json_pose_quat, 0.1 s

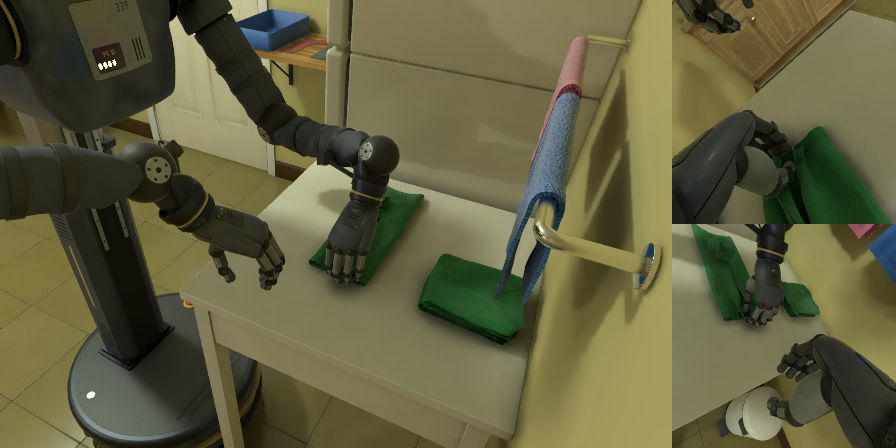R 457 -130 928, 1 0 -100, 77 64 0, 34, tips 15 22 124, 21 71 125, 4 71 125, -12 71 122, -28 74 109. L 523 65 815, 0 7 -100, 0 100 7, 13, tips 16 -38 121, 21 -65 124, 4 -67 124, -12 -66 122, -28 -68 110. Base. Camera 802 -523 1422, -36 71 -61, 88 47 4
{"right": {"position": [0.457, -0.130, 0.928], "rotation": [0.004, 0.423, 0.906, 0.000], "gripper": 0.034, "thumb": [0.015, 0.022, 0.124], "index": [0.021, 0.071, 0.125], "middle": [0.004, 0.071, 0.125], "ring": [-0.012, 0.071, 0.122], "little": [-0.028, 0.074, 0.109]}, "left": {"position": [0.523, 0.065, 0.815], "rotation": [0.001, 0.002, -0.999, -0.034], "gripper": 0.013, "thumb": [0.016, -0.038, 0.121], "index": [0.021, -0.065, 0.124], "middle": [0.004, -0.067, 0.124], "ring": [-0.012, -0.066, 0.122], "little": [-0.028, -0.068, 0.110]}, "base": [0.000, 0.000, 0.000]}

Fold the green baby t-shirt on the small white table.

{"right": {"thumb": [0.015, 0.023, 0.124], "ring": [-0.012, 0.072, 0.122], "little": [-0.028, 0.073, 0.109]}, "left": {"position": [0.523, 0.067, 0.811], "rotation": [0.001, 0.001, -0.999, -0.037], "gripper": 0.015, "thumb": [0.016, -0.034, 0.122], "index": [0.021, -0.063, 0.124], "middle": [0.004, -0.066, 0.124], "ring": [-0.012, -0.062, 0.122], "little": [-0.028, -0.064, 0.110]}}
